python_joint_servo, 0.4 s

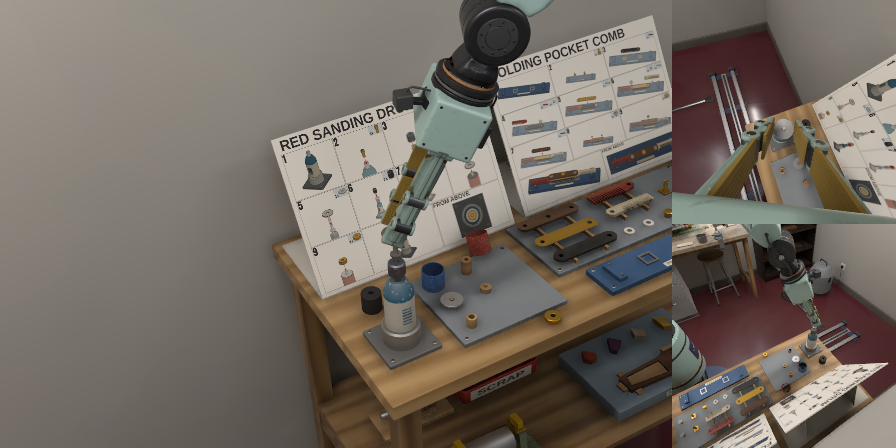R joints 28 26 119 0 10 0, 712 -366 239, 37 -20 -91, -47 -88 0, 38. Torso joints 143. Camera 1191 562 994, -31 -75 -58, -89 44 -10
arm.servo_j([0.493, 0.453, 2.078, 0.000, 0.174, 0.001])
arm.gripper.move(0.038)
torso.move(0.143)

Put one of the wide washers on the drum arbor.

arm.servo_j([0.493, 0.468, 2.085, 0.000, 0.153, 0.002])
arm.gripper.move(0.034)
